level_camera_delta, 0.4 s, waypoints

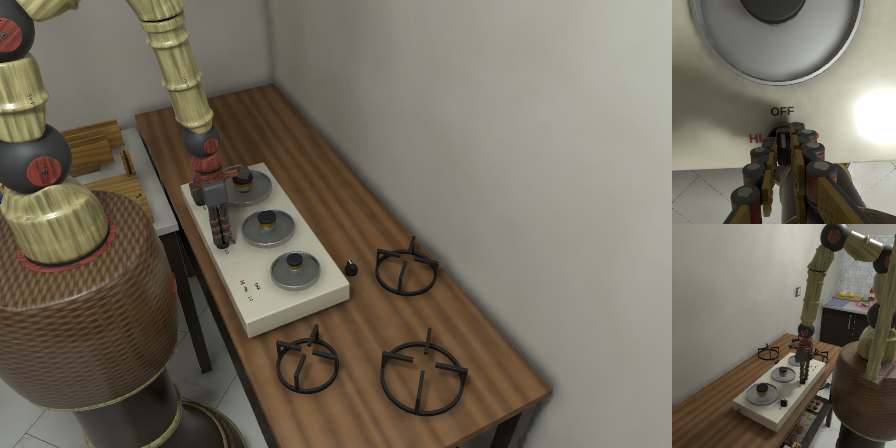R -297 899 1003, 0 100 0, 45 0 -90, 11. Base. Camera 1008, -1 66 76, 100 1 0

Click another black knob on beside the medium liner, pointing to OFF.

R500499500500500500514 B500500500
